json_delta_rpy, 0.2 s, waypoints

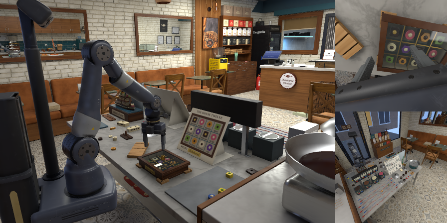R 403 103 94, 1 0 -100, 63 -78 1, 86. Base. Camera 19 -913 561, 40 88 -26, 91 -42 -3

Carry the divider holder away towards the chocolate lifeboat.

{"arm": {"position": {"x": -8.8, "y": 53.2, "z": 0.7}, "rotation": {"roll": 0.5, "pitch": 0.0, "yaw": 5.0}, "grip": 0.88}, "base": {"forward": 0.1, "left": -0.2, "turn_left": 0.0}}
